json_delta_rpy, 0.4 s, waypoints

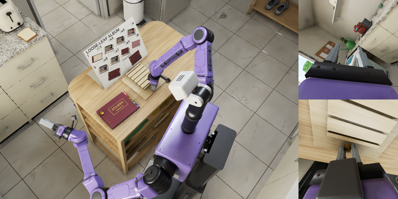R 380 -352 27, 0 0 -100, 21 -98 0, 21. L 738 238 211, 98 10 20, 22 -30 -93, 52. Base. Camera 19 495 1453, 21 -45 -87, -88 -47 3

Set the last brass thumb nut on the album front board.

{"right": {"position": {"x": 6.3, "y": 16.1, "z": 37.0}, "rotation": {"roll": 0.0, "pitch": -0.1, "yaw": 10.3}, "grip": 0.00}, "left": {"position": {"x": 0.1, "y": -0.2, "z": -0.1}, "rotation": {"roll": -0.2, "pitch": 0.4, "yaw": -0.7}, "grip": 0.55}, "base": {"forward": 0.4, "left": 0.0, "turn_left": 0.0}}
